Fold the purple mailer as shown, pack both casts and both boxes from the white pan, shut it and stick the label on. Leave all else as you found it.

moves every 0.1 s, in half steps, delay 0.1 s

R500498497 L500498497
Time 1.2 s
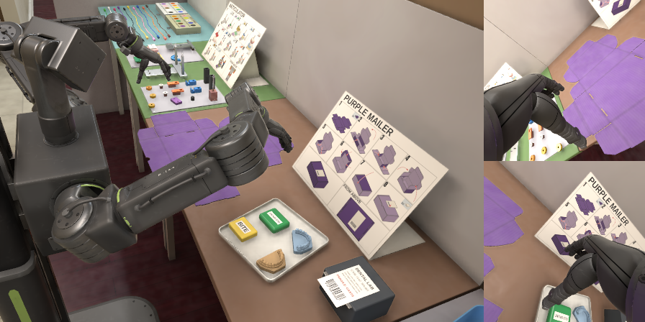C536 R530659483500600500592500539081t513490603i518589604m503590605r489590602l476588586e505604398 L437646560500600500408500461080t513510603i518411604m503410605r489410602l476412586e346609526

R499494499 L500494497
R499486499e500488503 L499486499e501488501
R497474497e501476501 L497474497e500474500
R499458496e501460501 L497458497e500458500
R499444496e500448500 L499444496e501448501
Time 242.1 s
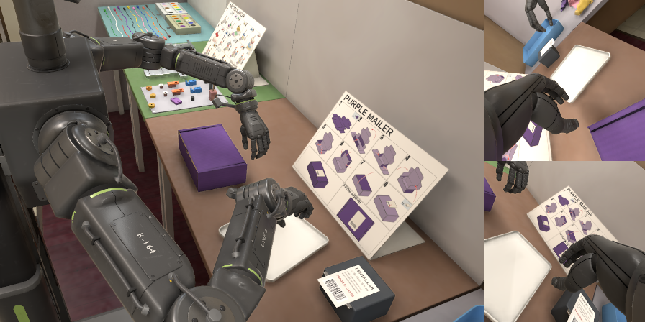C536 R537656412516597519564475573027t512520605i517559605m503559605r489560602l477561592e494613315 L518666489502600503452498588037t513486604i518436605m504436605r490436602l477434592e439612534

hold
R510498485510506490500
R524496465517512480500
R535494449524516473500
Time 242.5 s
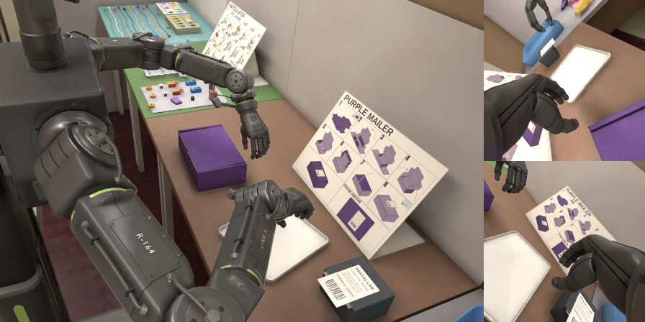C536 R538656411520596521565471570027t512520605i517559605m503559605r489560602l477561592e492612313 L518666490502600503452499588037t513486604i518436605m504436605r490436602l477434592e439612534

R536494442529518469500
R535496441529518469500
R533498440530518468500
R530502440529518469500
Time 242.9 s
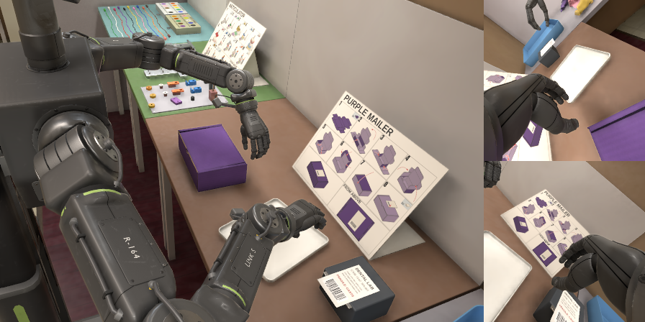C536 R545655402538587532565450558027t512520605i517559605m503559605r489560602l477561592e485609307 L518666490502600503452498588037t513486604i518436605m504436605r490436602l477434592e439612534

R526504438529518469500
R519506437530518468500
R516508434530518468500
R512510435531516466500
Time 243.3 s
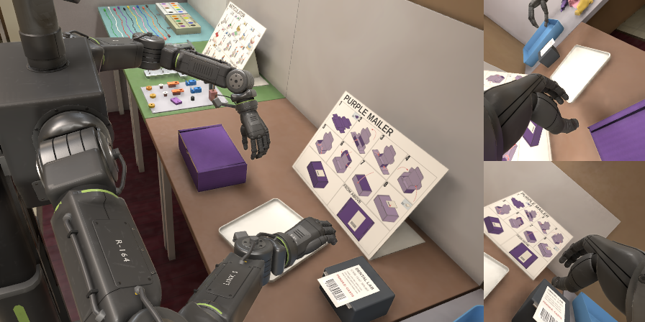C536 R550656392554574540560432542027t512520605i517559605m503559605r489560602l477561592e480609304 L518666490502600503452498588037t513486604i518436605m504436605r490436602l477434592e439612534

R508512434530516468500
R506514432530516468500
R505512436529516469500
R502508453521512476500
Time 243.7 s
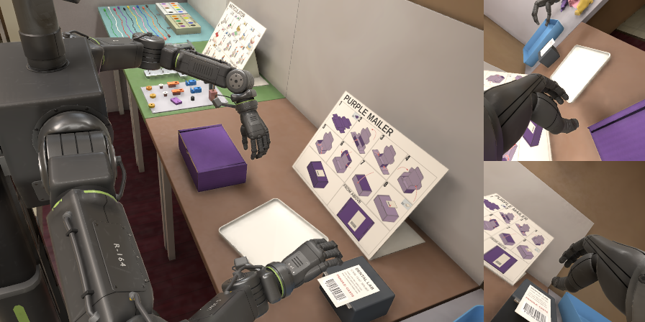C536 R552657382569557545551418525027t512520605i517559605m503559605r489560602l477561592e477611303 L518666490502600503452498588037t513486604i518436605m504436605r490436602l477434592e439612534

R499504473
hold
hold
hold
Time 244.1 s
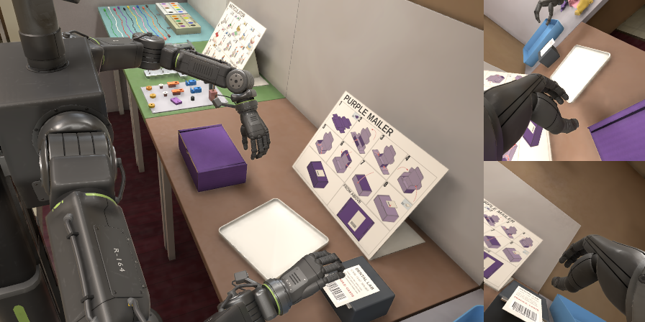C536 R553658379574550546546414519027t512520605i517559605m503559605r489560602l477561592e476613303 L518666490502600503452498588037t513486604i518436605m504436605r490436602l477434592e439612534

hold
R494532503
R491564503500502500500
R487592504e486582525
R487602504500502500500e486584531
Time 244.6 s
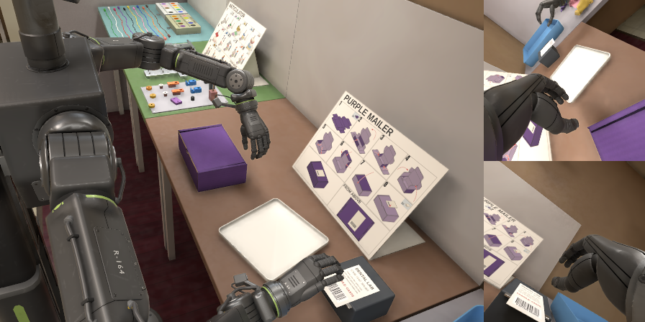C536 R552663379574550545546413519027t512520605i517559605m503559605r489560602l477561592e475620305 L518666490502600503452498588037t513486604i518436605m504436605r490436602l477434592e439612534

R501596510500502500500
R518584516t500504500i500497500m500497500r500496500l500497500
R529558519t500505499i500498500m500499500l500496500
R534534517t501511498i500495499m500497499
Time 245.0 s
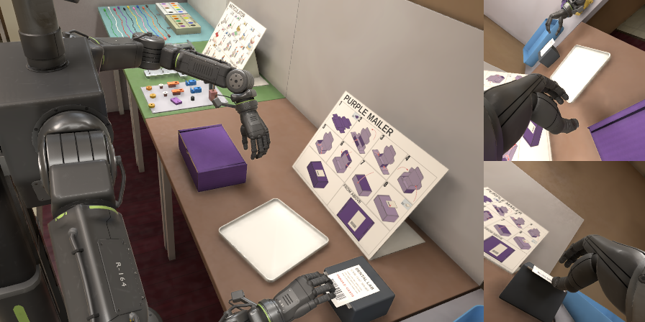C536 R553678380575549545546413518024t513521605i517558605m503558605r489558602l477560592e474632311 L518666490502600503452498588037t513486604i518436605m504436605r490436602l477434592e439612534

R535516516t500502500i500499500m500499500
R532506513t501506498i500496499m500498499
R524502510t499496501i500500501m500499501
Rm500499500
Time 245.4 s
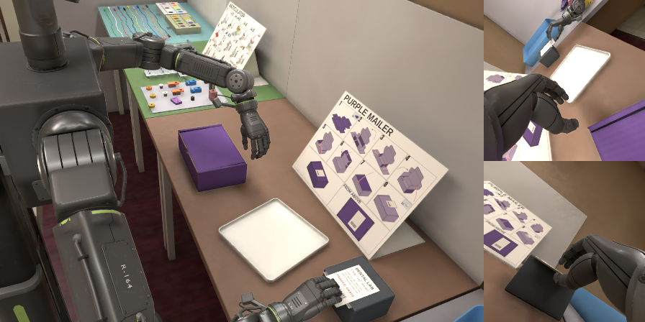C536 R559681383575549545546413518015t513528603i517554605m504556605r489556602l477557592e476636315 L518666490502600503452498588037t513486604i518436605m504436605r490436602l477434592e439612534

hold
Rt500501501i500497500m500497500r500497500l500497500
Rt500505500i500493499m500495500r500494500l500494500
hold
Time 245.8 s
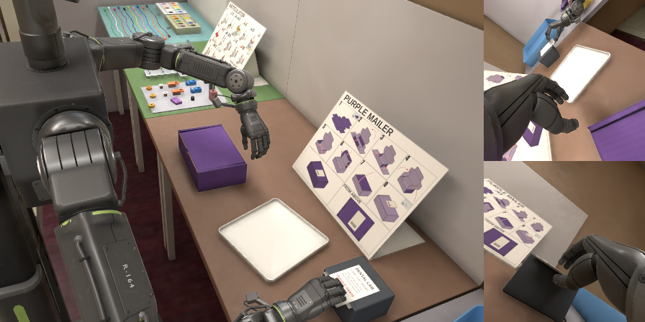C536 R560681383575550544547413518017t512525605i517554606m504554605r489554602l477556592e476636315 L518666490502600503452498588037t513486604i518436605m504436605r490436602l477434592e439612534

Rt500506500i500494500m500495500r500494500l500494500
Rt500505500i500496500m500495500r500494500l500494500
Rt500505500i500496500m500495500r500494500l500494500
Rt500506500i500495500m500495500r500494500l500494500
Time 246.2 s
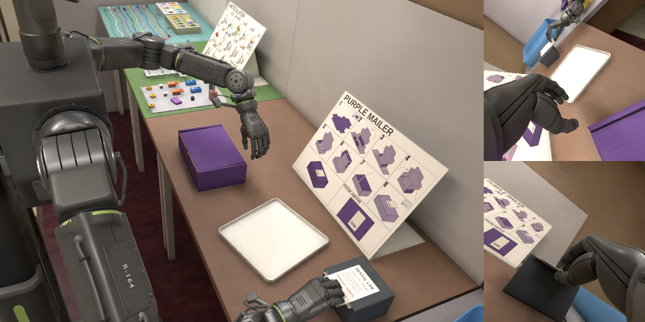C536 R560681383575550544547413518003t513531605i517546605m504548605r489547603l477548592e476636315 L518666490502600503452498588037t513486604i518436605m504436605r490436602l477434592e439612534

Rt500503500m500495500r500498499
Rt501505498i500498499m500499499r500497499l500496500
Rt501512495i500495497m500498498r501496498
Rt502519492i499492496m500496497r501497499
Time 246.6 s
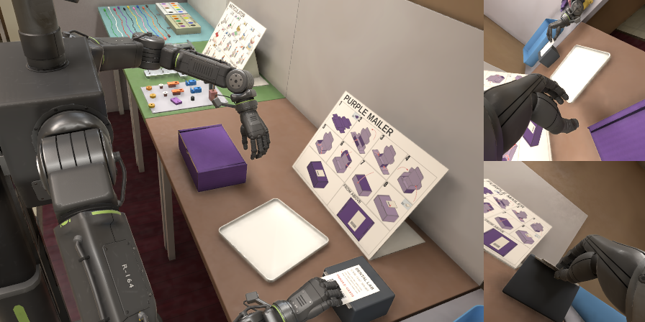C536 R560681383575549544546413518000t513532605i518545606m503546606r489545603l477543592e476636315 L518666490502600503452498588037t513486604i518436605m504436605r490436602l477434592e439612534

Rt502518492r501496498
Ri499491496m500494497
Rt502516493i500490496
Rl501499499
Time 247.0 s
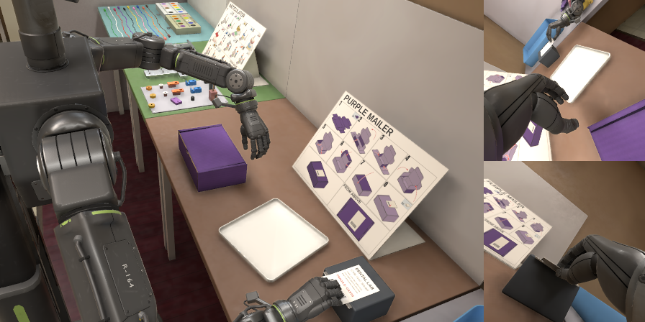C536 R560681383575549544546413519000t512535604i518544605m503546605r489545602l477542592e476636315 L518666490502600503452498588037t513486604i518436605m504436605r490436602l477434592e439612534

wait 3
R496500499
R493498499l499500500
R487492496
R479484493
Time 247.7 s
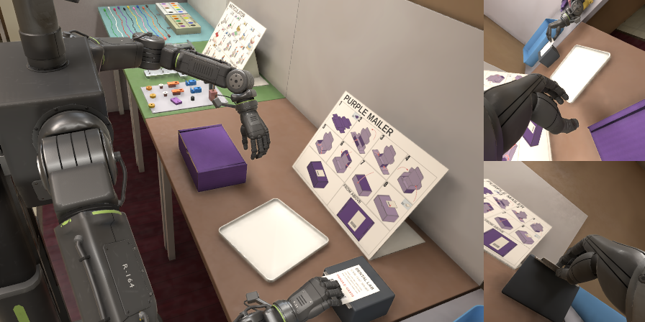C536 R560681383575549544546413518000t513535604i519544605m503546605r489545602l477542592e476636315 L518666490502600503452498588037t513486604i518436605m504436605r490436602l477434592e439612534

R469470488
R459448484
R458424485
R466398488t501513494i498489495r500499500l501499500
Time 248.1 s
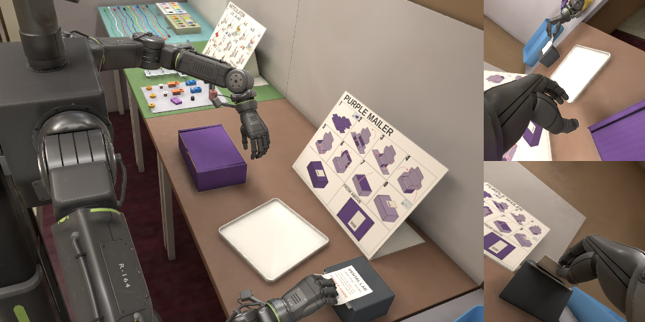C536 R555674381575550544547413518000t513536603i519544605m503545605r490541601l476542592e474629310 L518666490502600503452498588037t513486604i518436605m504436605r490436602l477434592e439612534

R476384493
R486406497
hold
hold
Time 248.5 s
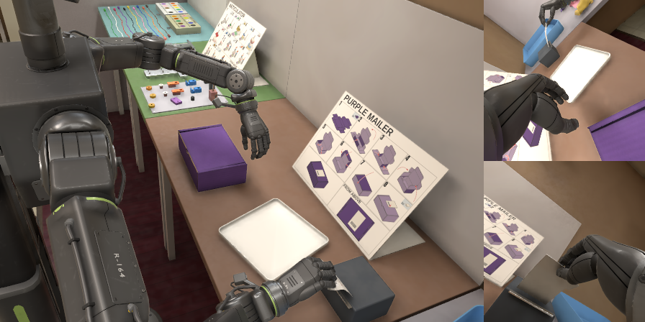C536 R552660380575550544547414519000t513536603i518544605m503545604r490542602l477541592e476616304 L518666490502600503452498588037t513486604i518436605m504436605r490436602l477434592e439612534

hold
R497496500
hold
hold
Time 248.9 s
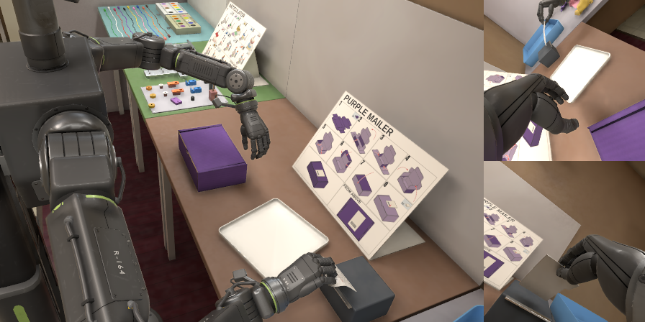C536 R552659380575550544547414518000t513536603i518544605m503545604r490542602l477541592e476615304 L518666490502600503452498588037t513486604i518436605m504436605r490436602l477434592e439612534

B499505500
B498514500
B496526500
B494536500
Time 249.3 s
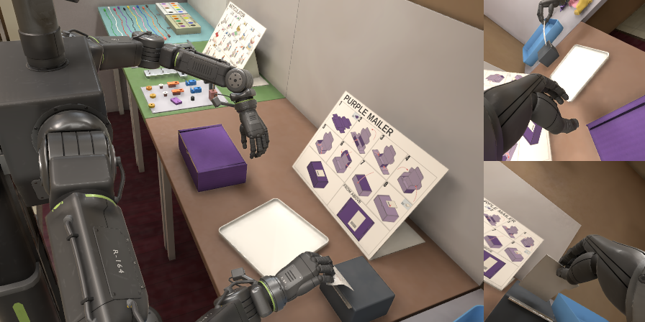C536 R550659384574550545547414518000t513536603i518544605m503545604r490542602l477541592e473615308 L516666493502600504452498588037t513486604i518436605m504436605r490436602l477434592e436612539

B493545500
B492553500
B491559499
B490564499
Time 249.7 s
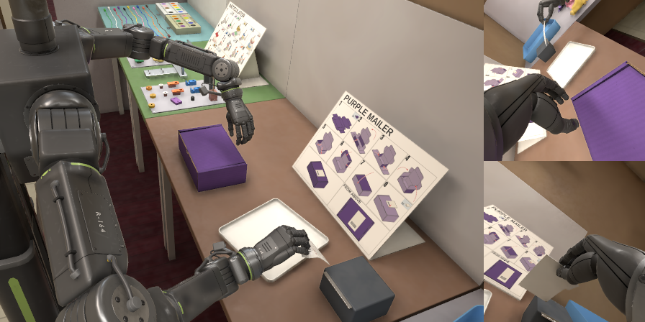C536 R538659403575550544547413518000t513536603i518544605m503545604r490542602l477541592e462615327 L504666512502600503452498588037t513486604i518436605m504436605r490436602l477434592e425612557

B489568500
B489570500
B489570500
B489569500
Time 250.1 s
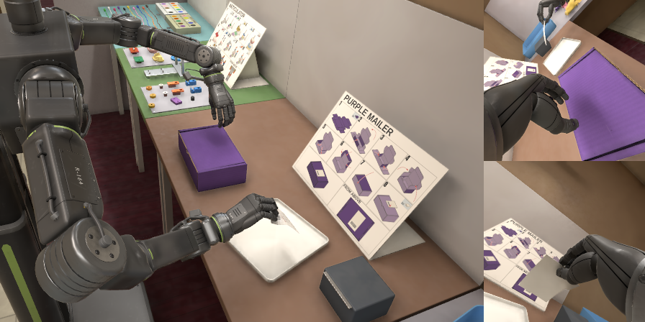C536 R523659427575550544547413518000t513536603i518544605m503545604r490542602l477541592e447615351 L489666537502600503452499588037t513486604i518436605m504436605r490436602l477434592e410612582

B489566500
B490560500
B492553500
B493546500
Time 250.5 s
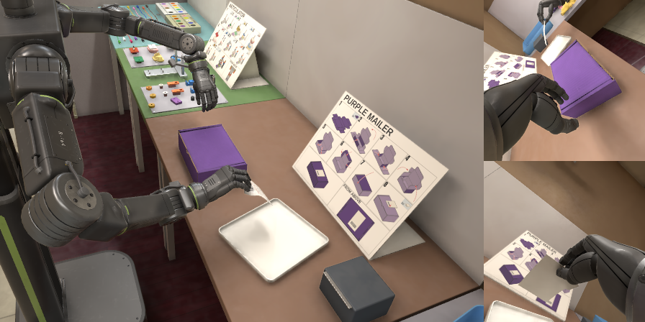C536 R509658450575550544546413519000t513536603i518544605m503545604r490542602l477541592e433615373 L475666559502600503452499588037t513486604i518436605m504436605r490436602l477434592e396612604

B494538500
B496528500
Rt502513495i499488494r500499500 B498517500
hold
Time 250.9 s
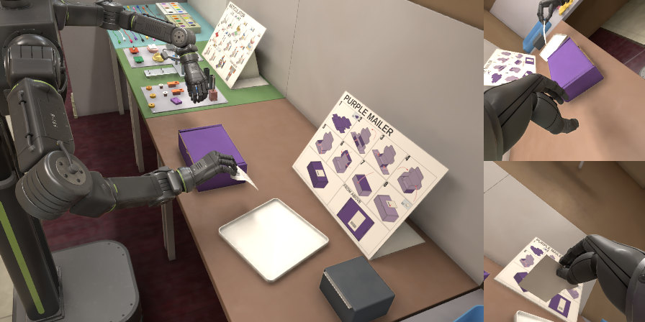C536 R502658461575550544546413519000t513536603i518544605m503545605r490542602l477541592e427615384 L469666571503600503452499588037t513486604i518436605m504436605r490436602l477434592e390612615

hold
hold
hold
hold
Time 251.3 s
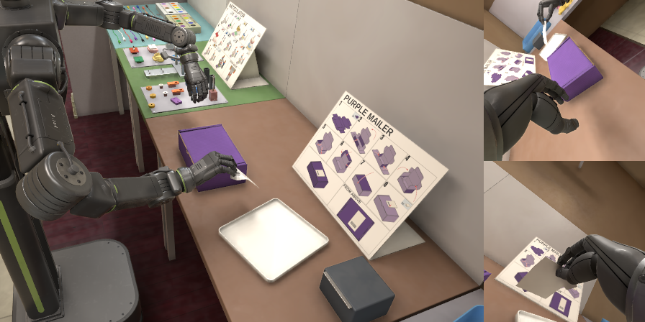C536 R503659460575550544547413518000t513535604i521542604m503545605r490541602l477541592e427615384 L469666569502600503452498588037t513486604i518436605m504436605r490436602l477434592e390612615

hold
hold
hold
R497498506 L500498497
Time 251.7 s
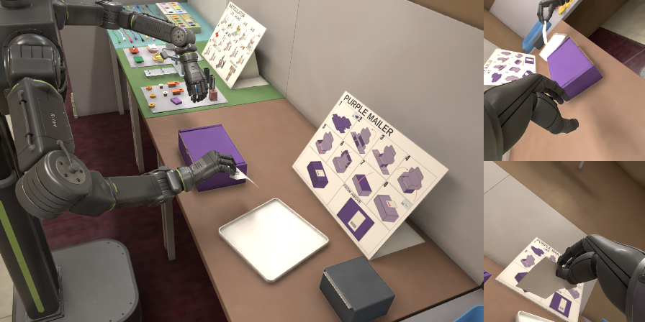C536 R503659460575550544547413518000t513535604i521542604m503545605r490541602l477541592e427615384 L469666570502600503452498588037t513486604i518436605m504436605r490436602l477434592e390612615

R484498541500502500500 L510498485
R468496582500504500500 L520498472
R455494617500506500500 L530498459
R450494632500506500500 L534498455
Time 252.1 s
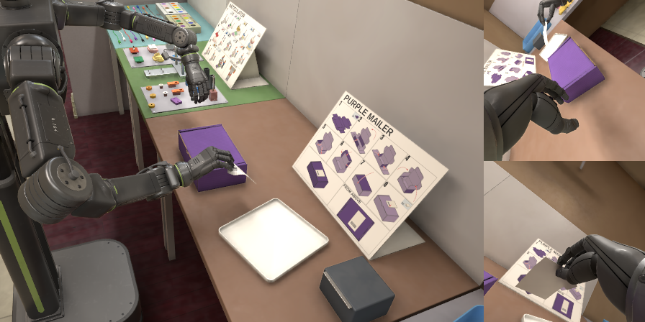C536 R500659469576550543547414517000t513535604i521542604m503545605r490541602l477541592e426623387 L472666567502600503452498588037t513486604i518436605m504436605r490436602l477434592e393613613

R449492639500506500500 L537498452
R447492641500506500500t502515494m501495497r500499500e495622589 L537498452
R447492641500506500500e497616600 L536498451
R448496638500506500500e497608612 L536498451
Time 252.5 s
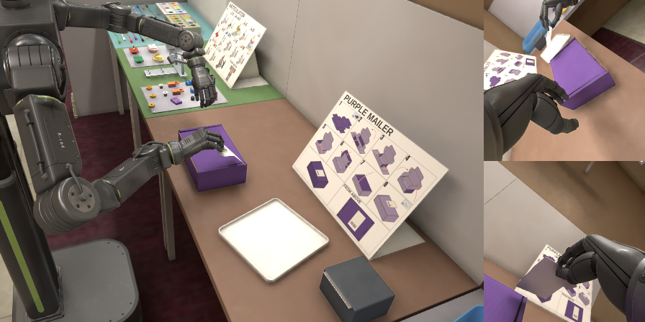C536 R492658491577550540548414515000t513535604i521542604m503545604r490540602l477541592e424642399 L478666559502600503452498588037t513486604i518436605m504436605r490436602l477434592e400614608

R453514627500506500500e493596613 L536498451500498500500
R459532610 L536496451
R468542576501502499500 L536496451
R475544541 L534496452
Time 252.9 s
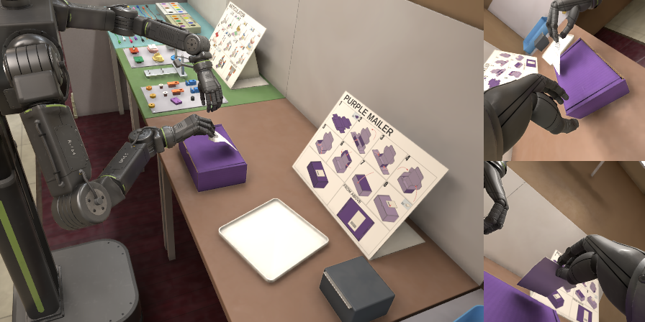C536 R486661508579550537548413514000t513535604i521542604m503545604r490540602l477541592e422656415 L484666552502600503452498588037t513486604i518436605m504436605r490436602l477434592e407614602

R484532515 L524498465
R491518503500500500500
Rt503515494m500495498r500499500
R497502500 L500498497
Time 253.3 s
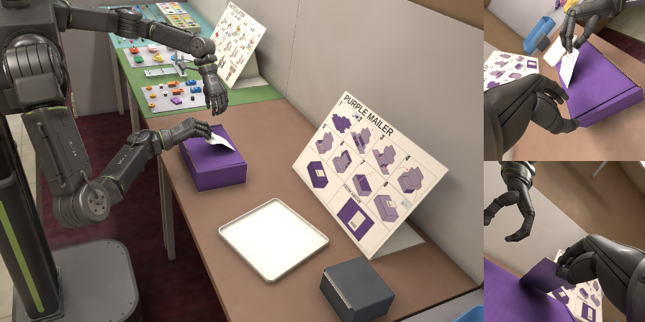C536 R485665510579549537548413513000t513535604i521542604m503545604r490540602l477541592e421658417 L487665548502600503452498587037t513486604i518436605m504436605r490436602l477434592e410614599

hold
hold
hold
hold
hold
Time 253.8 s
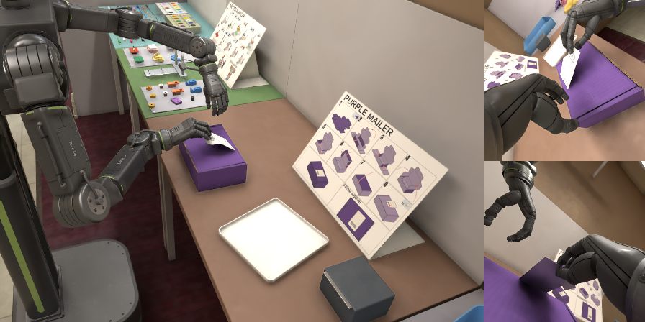C536 R484666510579549537548413514000t513535604i521542604m503545605r490539602l477541592e421658417 L487665547502600503452498587037t513486604i518436605m504436605r490436602l477434592e410614599

L499498499
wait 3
R490502501500510500500 L497498500
R480508503500520500500
R472520500500520500500
R472530497
